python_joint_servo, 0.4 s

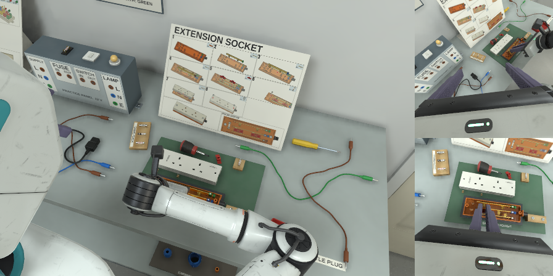R joints 69 29 -82 127 -139 99 87, 447 -68 44, 55 3 -83, 6 -100 0, 11. L joints 63 61 -21 133 -88 97 26, 413 204 266, 52 -39 -76, -61 -80 0, 128. Torso joints 338. Camera 51 -293 821, 59 21 -78, 36 -93 3
right.servo_j([1.212, 0.506, -1.424, 2.220, -2.434, 1.726, 1.513])
right.gripper.move(0.011)
left.servo_j([1.106, 1.062, -0.360, 2.314, -1.536, 1.687, 0.456])
left.gripper.move(0.128)
torso.move(0.338)

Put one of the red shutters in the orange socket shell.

right.servo_j([1.207, 0.506, -1.430, 2.218, -2.443, 1.721, 1.514])
right.gripper.move(0.000)
